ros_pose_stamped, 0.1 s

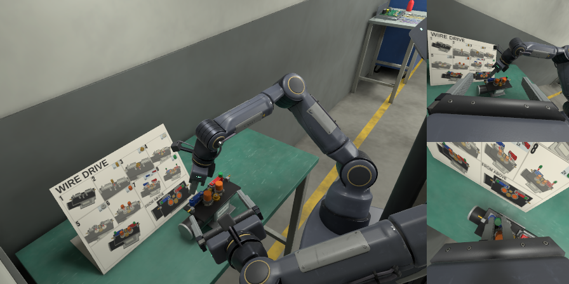R 540 34 965, 27 9 -96, 31 -95 0, 15. L 371 236 1144, 65 -73 -21, -68 -69 26, 110. Base. Camera 196 664 1664, 32 -75 -59, -93 -38 -2
right_pose: {position: {x: 0.5400, y: 0.0344, z: 0.9645}, orientation: {x: -0.977, y: -0.155, z: -0.144, w: 0.021}}
right_gripper: {position: 0.0147}
left_pose: {position: {x: 0.3708, y: 0.2356, z: 1.1441}, orientation: {x: 0.747, y: -0.221, z: 0.533, w: 0.330}}
left_gripper: {position: 0.1100}
base: {forward: 0.0000, left: 0.0000, turn_left: 0.000}

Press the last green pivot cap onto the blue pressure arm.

right_pose: {position: {x: 0.5386, y: 0.0491, z: 0.9606}, orientation: {x: -0.972, y: -0.183, z: -0.145, w: 0.028}}
right_gripper: {position: 0.0078}
left_pose: {position: {x: 0.3710, y: 0.2357, z: 1.1441}, orientation: {x: 0.747, y: -0.221, z: 0.533, w: 0.329}}
base: {forward: 0.0001, left: -0.0002, turn_left: 0.000}
